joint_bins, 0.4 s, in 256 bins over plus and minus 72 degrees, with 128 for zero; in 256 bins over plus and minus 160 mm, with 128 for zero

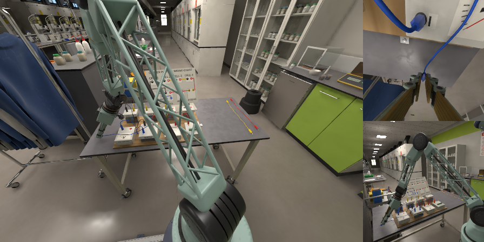R joints 11 36 117 82 29 48, 830 6 53, 42 40 -81, -71 71 -1, 12. Torso joints 25. Base. Camera 31 141 645, 46 -62 -63, -80 -60 0

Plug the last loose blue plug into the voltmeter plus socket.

127 122 119 77 137 162 0 128 128 128 128
